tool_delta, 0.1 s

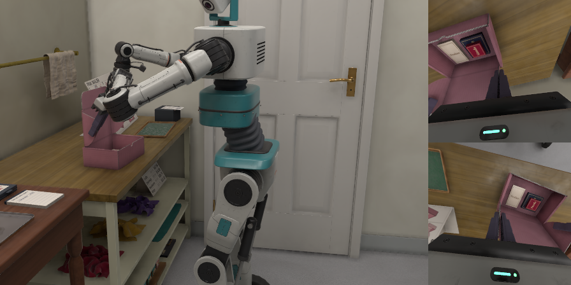R -407 394 1943, -15 99 1, -11 0 -99, 7. L -460 436 1726, -51 83 22, -40 0 -92, 2. Base. Camera 577, 0 26 96, 100 -1 0

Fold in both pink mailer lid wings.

R500507500503499518501 L500492500490500486498 B500500500
